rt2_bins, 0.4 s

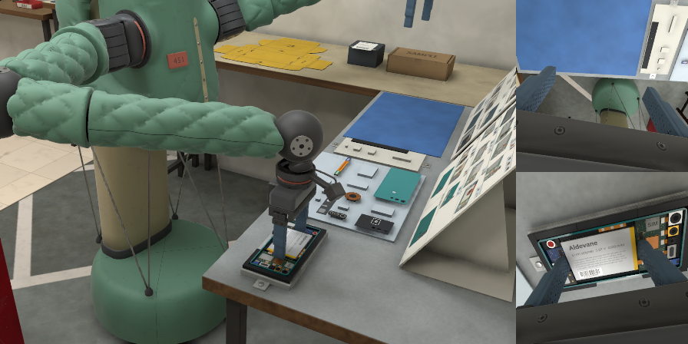R 779 -390 30, 0 0 -100, 17 -98 0, 88. L 694 315 317, 0 0 -100, 0 -100 0, 110. Camera 1212 -1103 600, -52 72 -46, 80 60 3

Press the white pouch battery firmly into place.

0 128 128 131 128 128 128 52 128 128 128 128 128 128 0
